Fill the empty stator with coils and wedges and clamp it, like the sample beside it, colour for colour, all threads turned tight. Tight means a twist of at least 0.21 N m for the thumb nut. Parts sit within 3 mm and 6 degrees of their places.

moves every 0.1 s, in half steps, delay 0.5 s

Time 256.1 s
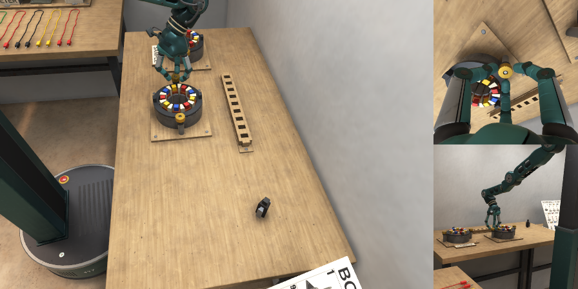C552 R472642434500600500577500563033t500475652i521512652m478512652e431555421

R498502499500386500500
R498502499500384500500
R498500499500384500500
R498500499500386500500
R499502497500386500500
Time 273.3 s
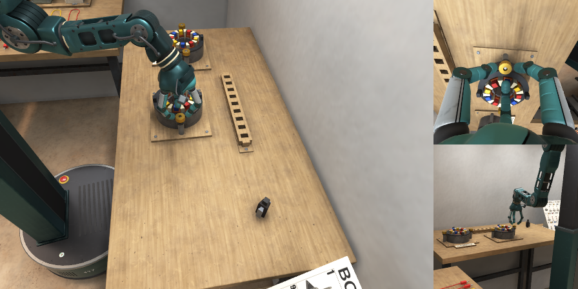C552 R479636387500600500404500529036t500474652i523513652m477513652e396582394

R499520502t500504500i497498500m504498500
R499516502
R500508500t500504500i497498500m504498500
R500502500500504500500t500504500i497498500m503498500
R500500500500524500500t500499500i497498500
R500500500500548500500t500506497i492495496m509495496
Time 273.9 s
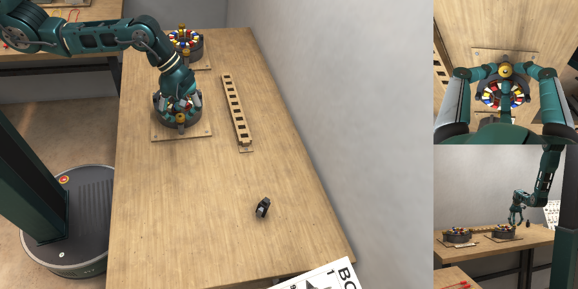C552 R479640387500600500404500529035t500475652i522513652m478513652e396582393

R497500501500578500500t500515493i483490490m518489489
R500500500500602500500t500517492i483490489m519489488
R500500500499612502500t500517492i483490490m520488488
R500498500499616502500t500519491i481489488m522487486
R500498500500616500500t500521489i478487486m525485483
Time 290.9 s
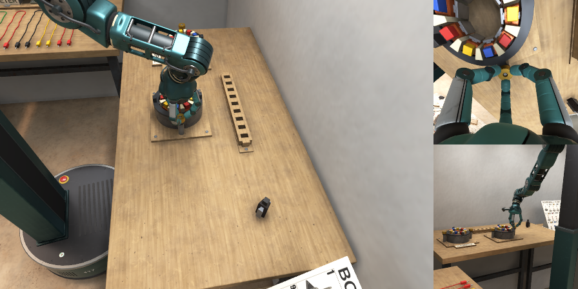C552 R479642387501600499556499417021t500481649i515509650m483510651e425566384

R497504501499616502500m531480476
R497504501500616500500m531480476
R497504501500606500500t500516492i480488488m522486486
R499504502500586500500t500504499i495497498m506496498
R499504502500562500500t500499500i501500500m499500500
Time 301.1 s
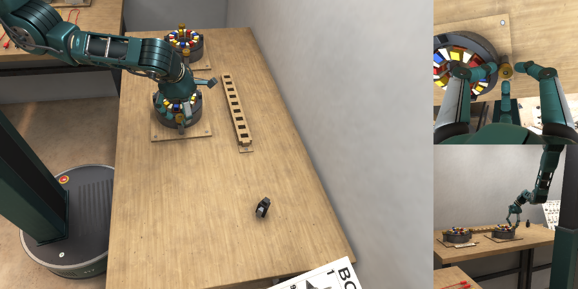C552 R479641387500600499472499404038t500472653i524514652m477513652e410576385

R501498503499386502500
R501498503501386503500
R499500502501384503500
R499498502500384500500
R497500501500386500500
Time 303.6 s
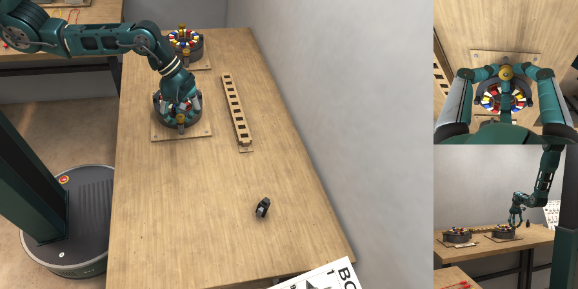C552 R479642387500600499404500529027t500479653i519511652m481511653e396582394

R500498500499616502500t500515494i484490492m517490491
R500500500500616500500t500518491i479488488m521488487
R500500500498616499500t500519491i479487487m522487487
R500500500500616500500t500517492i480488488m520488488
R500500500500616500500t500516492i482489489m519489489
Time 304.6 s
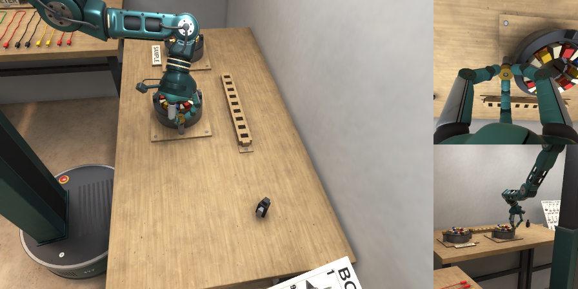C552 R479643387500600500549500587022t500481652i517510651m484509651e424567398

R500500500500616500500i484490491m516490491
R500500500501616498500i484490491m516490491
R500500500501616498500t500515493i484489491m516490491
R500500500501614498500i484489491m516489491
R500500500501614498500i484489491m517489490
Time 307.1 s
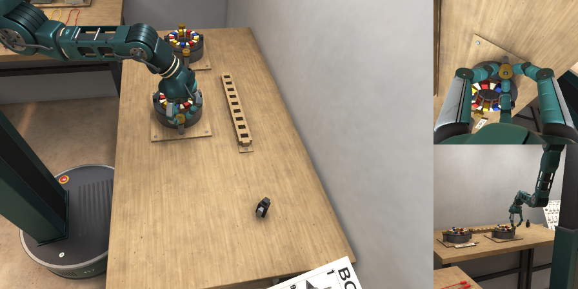C552 R479641387500600499401500487031t500476652i521512652m480512652e396582392

Rt500499500
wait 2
R502500501502478501500
R503498499502450501500
R501498498503420499500
R501500498503398499500
R501500498501388498500
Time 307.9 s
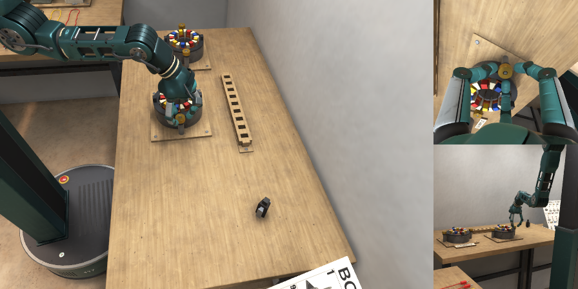C552 R479641387500600499401500487035t500474652i523513652m478513652e396582392

R503500499500384500500
R503500499500384500500
R503498499500386500500
R500498500500386500500
R502498501500384500500
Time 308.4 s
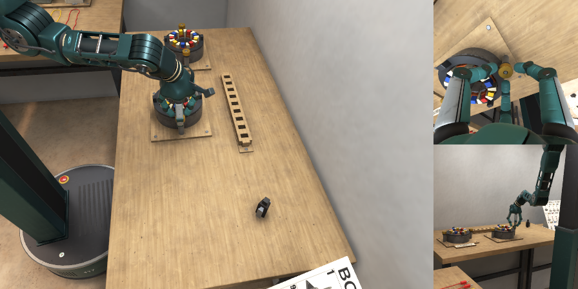C552 R479641387500600500435500424035t500474652i523513652m478513652e403579387

R502500501502384501500
R502500501502386501500
R499498502500386500500
R499498502500386500500
R499500502500384500500
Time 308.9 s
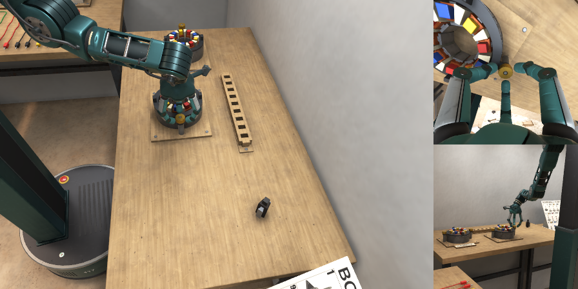C552 R479641387500600500534499406035t500474652i523513652m478513652e422568384

R499500502500384500500
R499500502500386500500
R499500502500386500500
R499500502498384499500
R499500502498384499500
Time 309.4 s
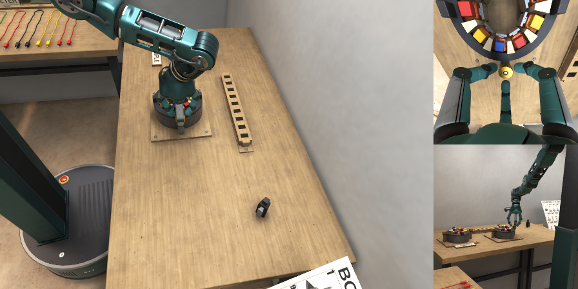C552 R479641387500600501598500482035t500474652i523513652m478513652e437555388

R497500501498386499500
R498500499500386500500
R498500499500386500500
R498500499498386499500
R497502501498386499500
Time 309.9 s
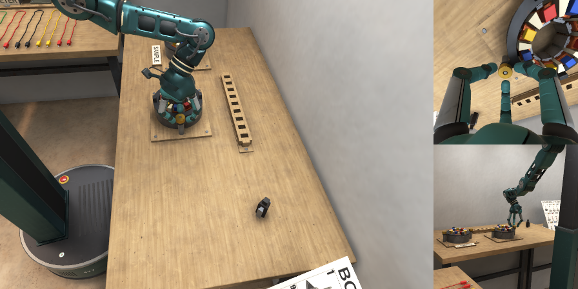C552 R479641387500600501564499577035t500474652i523513652m478513652e427565397

R497502501500384500500
R498502499501384498500
R499504497501390498500t500502500i499499500m502499500
R501506498499410497500t500504500i497498500m504497500
R501506498499434497500t500504500
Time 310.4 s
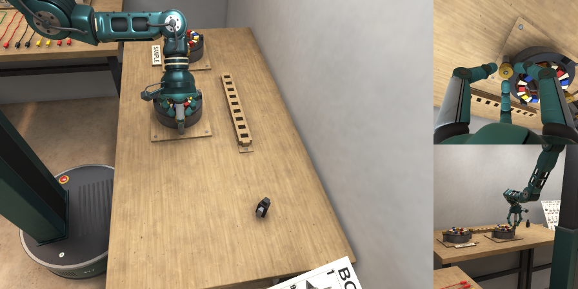C552 R479641387499600501467499594035t500474652i523513652m478513652e408577397

R500504500501464498500t500504500i497498500m504498500
R500502500500490500500t500504500i497498500
R500502500500520500500t500501500i499499500m501500499
R498502499500548500500t500505498i494496497m508495496
R497502501501580503500t500510495i487493493m515491492
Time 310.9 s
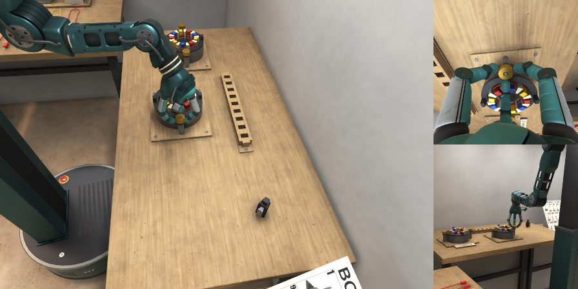C552 R479642387500600500406500535029t500477652i521512652m481511653e397581394

R500500500501602503500t500512494i485491492m517490491
R500498500499614502500t500513494m517490491
R500498500498616499500t500515493i483490491m520488489
R500498500498616499500t500517491i480488488m523487486
R500498500499616502500t500518490i479488487m523486485
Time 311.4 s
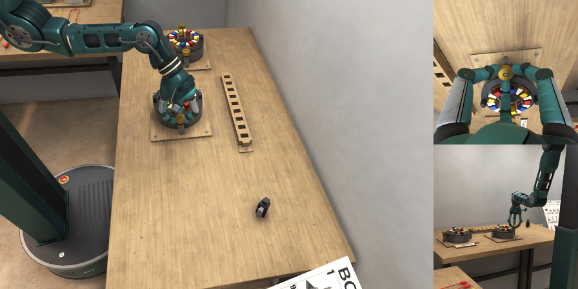C552 R479643387500600501419499558023t500479652i517510651m483510652e399581395

R500498500501614503500t500518491i480488488
R500498500502614501500
R500498500500616500500
R500498500499616502500
R500496500501616503500
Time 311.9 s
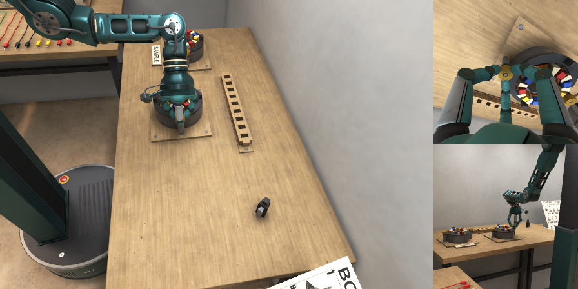C552 R479643387500600500509500600022t500481651i517510651m484509652e416573398

R500496500502614501500
R500498500500614500500
R500496500500616500500
R500496500500616500500
R500498500502614501500
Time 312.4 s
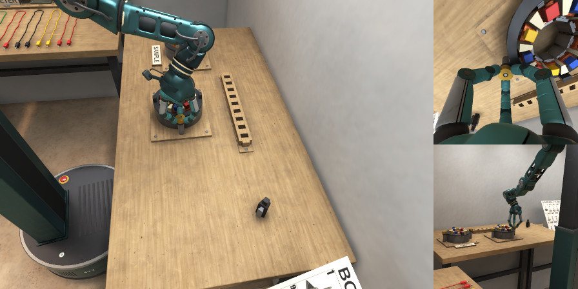C552 R479643387500600500591500542022t500481651i517510651m484509651e435557394

R500498500502614501500
R500496500500616500500i480488488m522486486
R500496500500616500500
R500498500501614498500
R500498500501614498500
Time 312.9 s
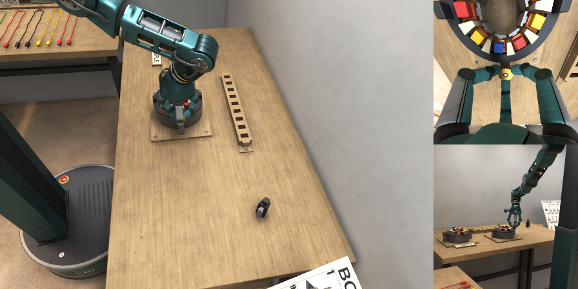C552 R479643387500600500582500442022t500481651i517510651m484509651e434558385

R500496500500616500500
R500496500500616500500
R500496500498614499500t500517491i481488488m522486486
R500496500498612499500i481488488m522486486
R500496500501610498500t500514493i484490491m518489490
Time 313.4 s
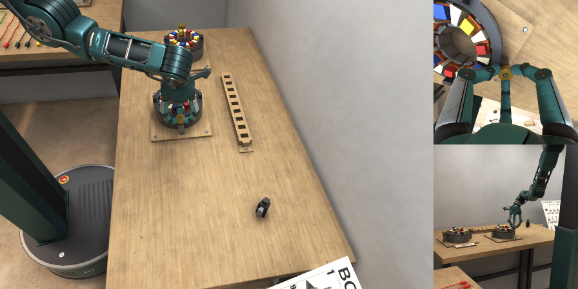C552 R479643387500600500491500400022t500481651i517510651m484509651e414573384

R500496500501592498500t500505498i494496497m507495497
R500496500499568497500t500499500i501500500m499500500
R502492501498538499500t500499500
R500488500500514500500t500498500i501501500m499501500
R499492502t500498500i501501500m499501499
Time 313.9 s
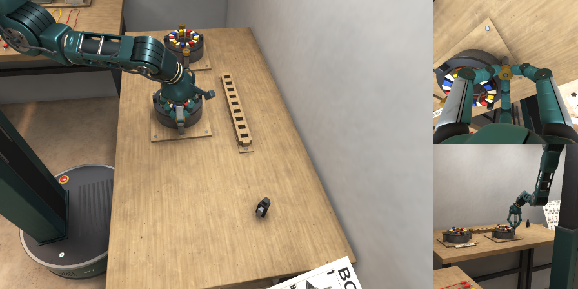C552 R479643387499600500415499448022t500481651i517510651m484509651e401580389

R497498501t500497500i502501500
Rm497502500
Rt500498500i502501500
Rt500497501i503502501m497502501
hold
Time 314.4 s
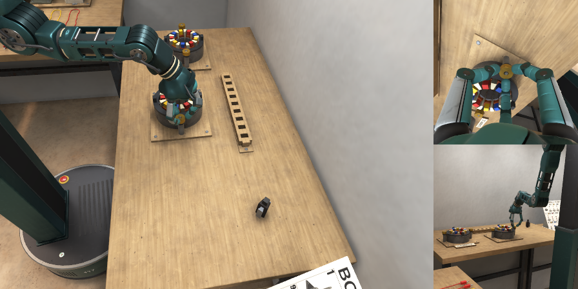C552 R479641387501600501401501488027t500478652i519511651m481511652e396582391

R500498500
R500496500t500499500m499501500
Rt500499500i501501500
hold
hold
hold
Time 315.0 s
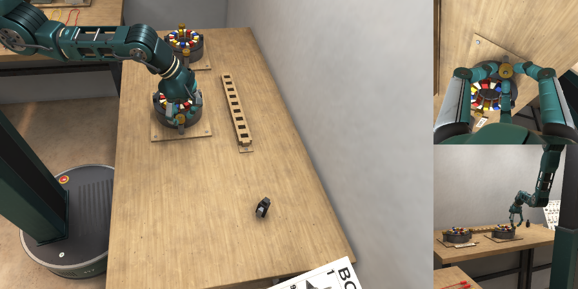C552 R479641387500600501401500487035t500474653i522513652m478513652e396582392

R500502500500478500500
R497506501499452502500
R498506499499420502500
R500502500500398500500
R503498499501388498500
R503498499501386498500
R503500499502384501500
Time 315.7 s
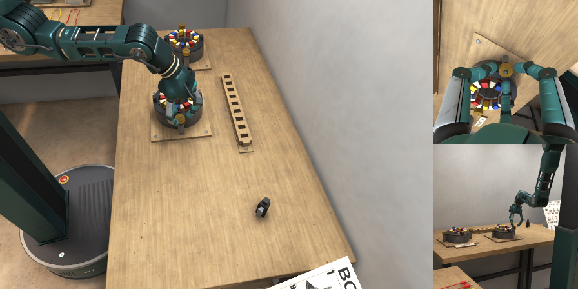C552 R479641387500600500403500477037t500473652i523514652m477513652e397581391

R501500498502384501500
R501498498500386500500
R500498500500386500500
R502500501502386501500
R502500501501386503500
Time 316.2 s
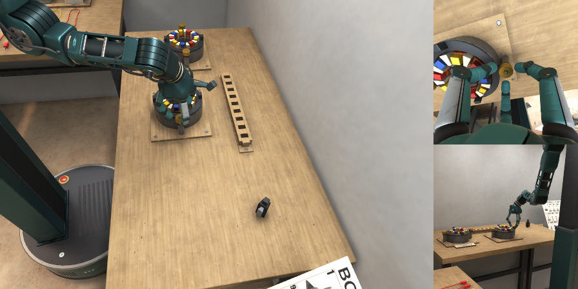C552 R479642387500600500461500408037t500473652i523514652m477513652e410576385

R501498503499386502500
R499498502500386500500
R499500502502386501500
R499500502502386501500
R499498502500384500500
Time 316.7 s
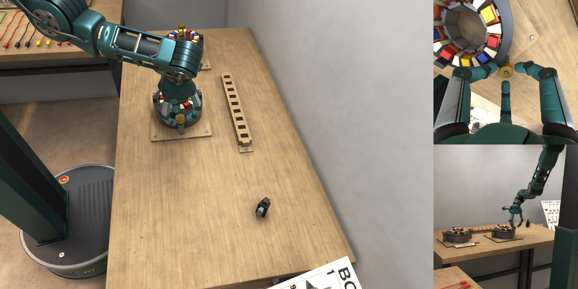C552 R479642387500600500560500420037t500473652i523514652m477513652e430562384

R499500502500386500500
R499500502498386499500
R499500502498386499500
R497500501500386500500
R498500499500386500500
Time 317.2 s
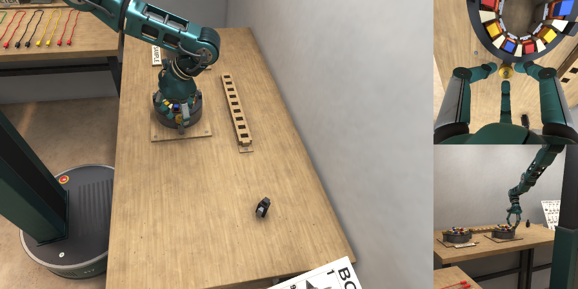C552 R479642387500600501599500511037t500473652i523514652m477513652e436556392

R498502499500386500500
R497502501500386500500
R497500501498386499500
R497500501498386499500
R498502499500386500500
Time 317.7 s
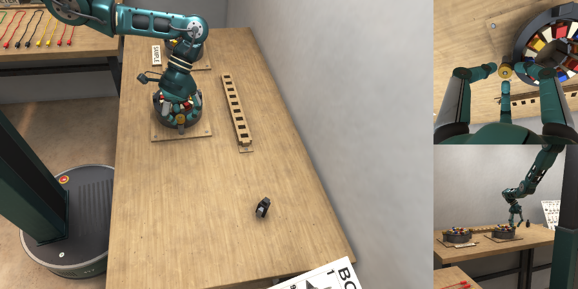C552 R479641387500600501541499591037t500473652i523514652m477513652e420570398

R499504497500390500500t500503500i498499500m502499500
R501506498501408498500t500505500i496498500m504498500
R501508498501432498500t500505500
R501506498501464498500t500505500i496498500m504498500
R500502500500492500500i496498500m504498500
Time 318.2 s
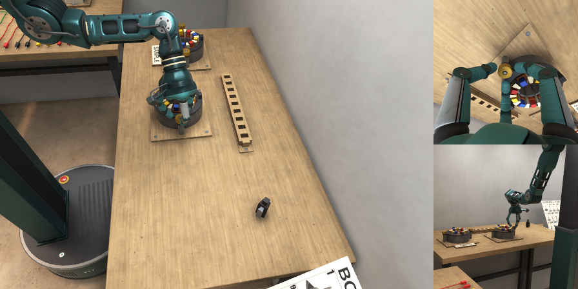C552 R479642387499600500450500587037t500473652i523514652m477513652e405578397

R497500501500522500500t500507498i492495497m508495497
R497502501500548500500t500513494i484491492m516491491
R497502501499578502500t500511494i488493493m512493493
R497500501499600502500t500510495i491495495m510494494
R499500502500612500500m510494495
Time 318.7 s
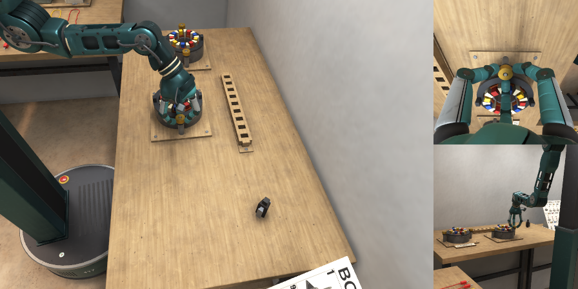C552 R479643387500600500406500533028t500478653i520512652m480511652e396581394

R500500500500616500500t500514494i487492493m514491492
R499498502499616502500t500518491i482489489m520488488
R499498502499616502500t500519491i480488488m521487487
R500498500499614502500i481488488m521487487
R498498499500614500500t500518491i482489489m520488488
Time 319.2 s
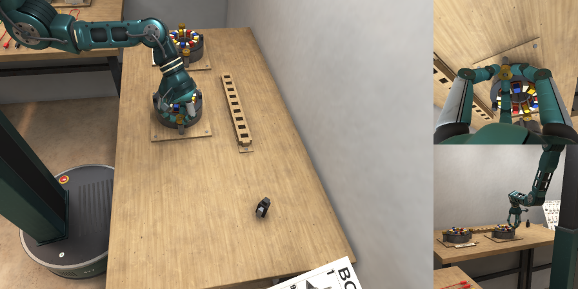C552 R479643387500600500442500581023t500480652i516510651m483510651e405579397

R498498499500614500500
R498498499500614500500
R498498499499614502500t500517492i483489490m519488489
R498498499500614500500i483489490m519488489
R497498501500616500500i483489490m519488489
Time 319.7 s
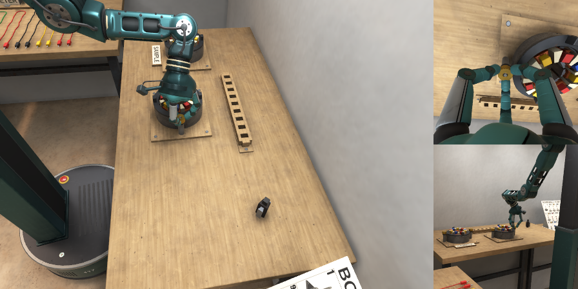C552 R479643387500600500542500591022t500480652i516509651m483510651e424567398

R497498501500616500500i483489490m518488489
R498498499502614501500t500516492i483489490m518488489
R498498499503614499500i484489490m518488489
R497498501501614498500i484489490m517488489
R497498501498614499500i484489490m517488489
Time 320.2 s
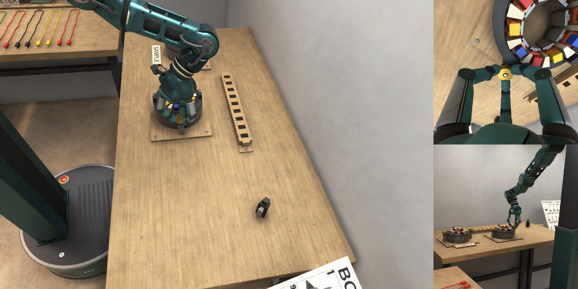C552 R479643387500600499599500510022t500480652i516509651m483510651e439552391

R497498501500614500500i484489490m517488489
R497498501501614498500i484489490m517488489
R497498501499616497500i484489490m517488489
R497498501498616499500i483489490m517488489
R497498501498616499500i483488490m517488490
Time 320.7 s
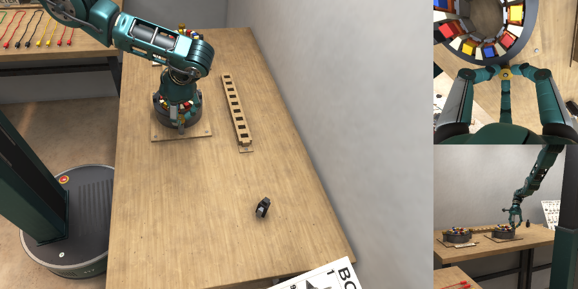C552 R479643387500600499559500419022t500480652i517510651m483510651e426565384

R497498501498614499500i483488490m517488490
R497498501498612496500i483488490m517488490
R497498501498608496500t500513494i486490492m514490492
R497496501498592496500t500505498i495496497m505496497
R499496502498570499500t500499500i501500500m499500500
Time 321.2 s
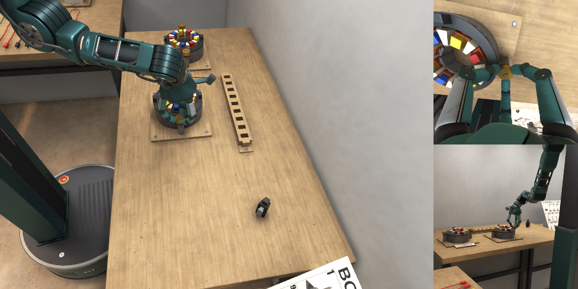C552 R479643387498600500460499408022t500480652i517510651m484509651e407577386

R500492500498538499500m499501500
R498488499498514499500t500499500i501501500m498501500
R498490499t500498500i501501500m498501500
Rt500497500i502501500m498501500
Rm498501500
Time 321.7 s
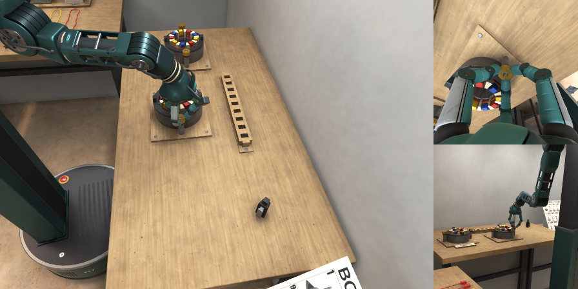C552 R479643387499600501403500476023t500479652i517510651m484509651e396581391

Ri502501500m497501500
Rt500499500i502501501
Rt500499500i502501501m498501501
Rt500497500i503502501m497502501
R500496500
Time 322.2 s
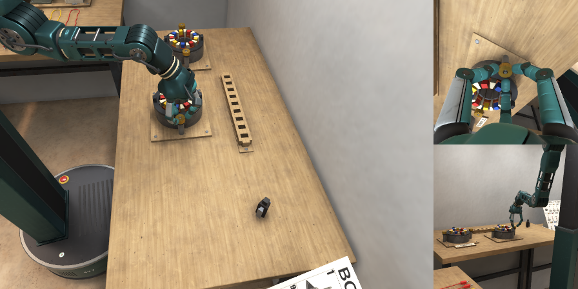C552 R479641387500600501401500488030t500475652i520512652m480511652e396582392

R500494500498490499500
R503496499498468499500
R501500498500440500500
R501500498499410502500
R501500498499392502500
R503498499500386500500
R503498499502384501500
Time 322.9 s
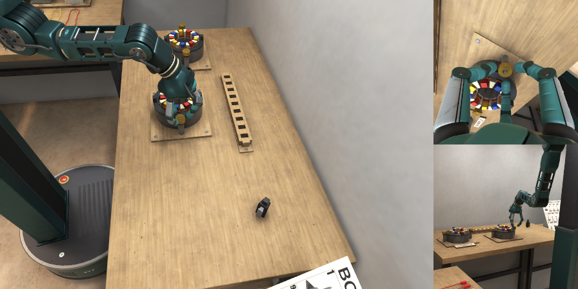C552 R479641387500600499403500478038t500472652i524514653m476514653e396582391

R503500499502382501500
R503500499502384501500
R500500500500384500500
R500498500500384500500
R500498500499384502500
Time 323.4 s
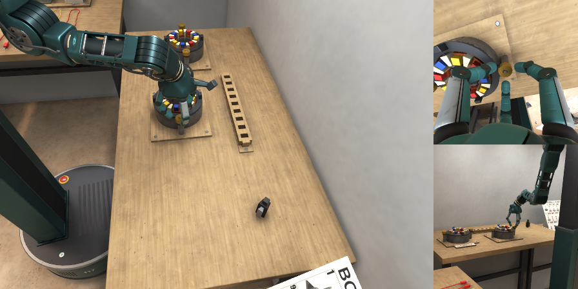C552 R479641387500600499460499408038t500472652i524514653m476514653e408577386

R502498501499384502500
R501500503501384503500
R501500503501384503500
R499504502499384502500
R499506502499396502500t500505500i495497500m505497500
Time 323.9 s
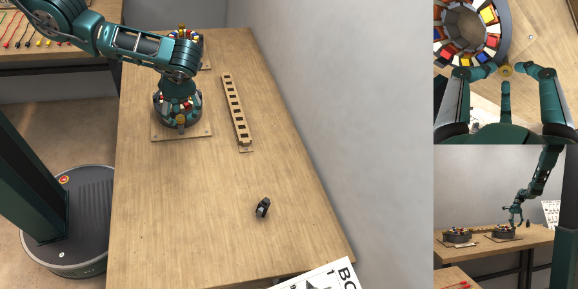C552 R479641387501600499552499414039t500472652i524514653m476514653e423567384

R499510502499418502500
R499508502500446500500t500505500i495497500
R498506499500474500500t500505500i495497500m505497500
Rt500505500i495497500m505497500
R500500500t500505500i499499500m505497500
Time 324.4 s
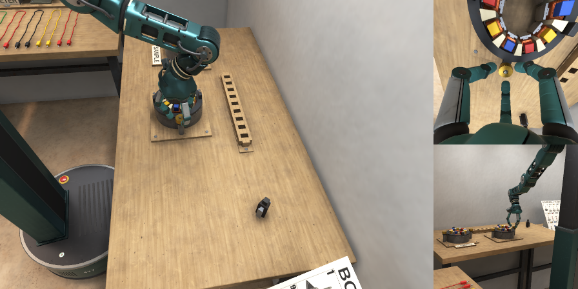C552 R479642387500600499599500510037t500473652i523513653m477513653e437555391

R500500500500510500500t500503499i493496497m506497498
R500500500500532500500t500515493i479488488m520488488
R500502500500562500500t500525485i467481476m532482476
R500500500500590500500t500521489i472484481m528484481
R500498500501608498500
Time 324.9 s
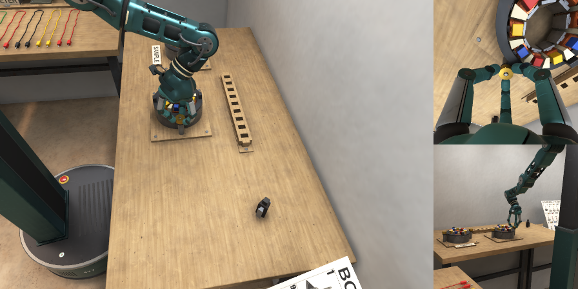C552 R479643387500600499594500535025t500480653i518511654m482510654e436556394

R501498498501616498500t500521489i471483480m528484480
R501498498499616497500t500524486i468482476m532482476
R501500498500616500500t500526484i465480473m534480473
R501498498501616498500t500527483i464479471m536480471
R501498498501616498500
